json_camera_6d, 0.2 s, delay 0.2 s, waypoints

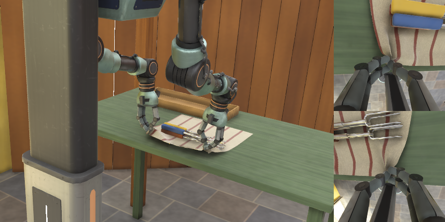R 145 121 1507, -20 89 42, 81 39 -43, 0, tips 0 -7 146, 12 5 146, -12 2 145. L -69 62 1635, 4 96 28, 84 12 -53, 0, tips 0 4 146, 12 -7 146, -12 -4 145. Base. Camera 660, 6 -94 -34
{"right": {"position": [0.145, 0.121, 1.507], "rotation": [0.547, -0.249, 0.799, 0.812, 0.391, -0.434], "gripper": 0.000, "thumb": [0.000, -0.007, 0.146], "index": [0.012, 0.005, 0.146], "middle": [-0.012, 0.002, 0.145]}, "left": {"position": [-0.069, 0.062, 1.635], "rotation": [0.543, -0.256, 0.800, 0.839, 0.117, -0.532], "gripper": 0.000, "thumb": [0.000, 0.004, 0.146], "index": [0.012, -0.007, 0.146], "middle": [-0.012, -0.004, 0.145]}, "base": [0.000, 0.000, 0.000]}

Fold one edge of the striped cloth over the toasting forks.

{"right": {"position": [0.149, 0.117, 1.510], "rotation": [0.547, -0.252, 0.798, 0.813, 0.389, -0.434], "gripper": 0.000, "thumb": [0.000, 0.019, 0.131], "index": [0.012, -0.013, 0.137], "middle": [-0.012, -0.013, 0.137]}, "left": {"position": [-0.066, 0.058, 1.639], "rotation": [0.543, -0.255, 0.800, 0.839, 0.117, -0.532], "gripper": 0.000, "thumb": [0.000, -0.020, 0.131], "index": [0.012, 0.011, 0.137], "middle": [-0.012, 0.011, 0.137]}, "base": [0.000, 0.000, -0.001]}
